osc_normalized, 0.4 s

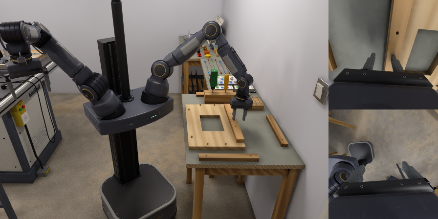R 205 -484 402, 0 0 -100, 0 -100 0, 110. L 424 469 57, -1 -1 -100, -58 -81 2, 45. Base. Camera 1216 -540 810, -73 47 -49, 55 83 -2

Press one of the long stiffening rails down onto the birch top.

[0.003, 0.003, 0.000, 0.000, 0.000, 0.000, -1.00, -0.017, 0.017, 0.229, 0.003, 0.001, 0.049, 0.06, 0.000, 0.000, 0.000]
